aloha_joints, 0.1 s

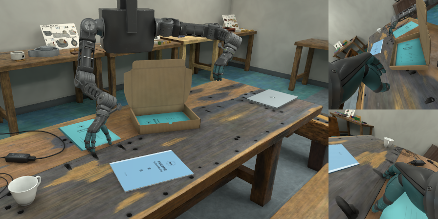R joints 27 13 -18 70 -16 -66 82, 682 -301 16, 28 12 -95, 54 -84 6, 91, tips 16 -7 124, 21 99 126, 4 100 126, -12 100 121. L joints 68 78 -68 95 113 -64 -48, 518 394 252, -1 0 -100, -53 85 0, 34, tips 15 -22 125, 21 -71 126, 4 -71 125, -13 -72 121. Torso joints 338. Base. Camera 1940 -470 711, -87 33 -38, 35 94 3
[1.187, 1.369, -1.194, 1.666, 1.967, -1.120, -0.839, 0.35, 0.015, -0.022, 0.125, 0.021, -0.071, 0.126, 0.004, -0.071, 0.125, -0.013, -0.072, 0.121, 0.469, 0.220, -0.318, 1.227, -0.273, -1.146, 1.429, 0.95, 0.016, -0.007, 0.124, 0.021, 0.099, 0.126, 0.004, 0.100, 0.126, -0.012, 0.100, 0.121, 0.338, 0.000, 0.000, 0.000]

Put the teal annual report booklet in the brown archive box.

[1.185, 1.375, -1.195, 1.672, 1.968, -1.120, -0.838, 0.35, 0.015, -0.023, 0.125, 0.021, -0.071, 0.126, 0.004, -0.071, 0.125, -0.013, -0.071, 0.121, 0.413, 0.236, -0.313, 1.288, -0.283, -1.163, 1.439, 0.94, 0.015, -0.006, 0.125, 0.021, 0.098, 0.125, 0.004, 0.100, 0.126, -0.012, 0.100, 0.121, 0.338, 0.000, 0.000, 0.000]
